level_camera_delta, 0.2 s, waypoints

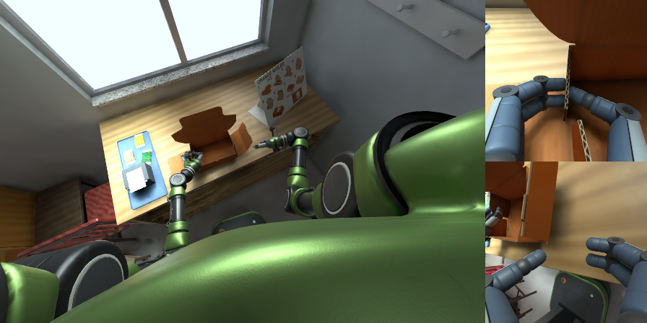R 84 797 456, -69 68 23, 68 53 51, 48, tips 0 -33 130, 12 32 131, -12 32 131. L -292 828 431, -26 42 87, 96 4 28, 0, tips 0 8 129, 12 -7 130, -12 -7 129. Base. Camera 1646, 0 91 41, 100 0 0

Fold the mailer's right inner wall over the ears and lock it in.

R500499565499493504500t500500500i500500501m500500500 L501503499503500502500t500490494i500510492m500513491 B500500500
